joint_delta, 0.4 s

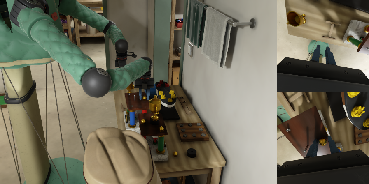R joints 61 47 -88 112 64 -80 -19, 645 -174 184, -1 1 -100, 100 -7 -1, 34. L joints 49 39 -79 126 54 -94 87, 517 66 213, 0 0 -100, 9 -100 0, 18. Torso joints 944. Base. Camera 549 -1619 980, 4 88 -46, 100 -4 0

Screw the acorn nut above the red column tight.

R510500489499505506417466 L500500500499500500500500
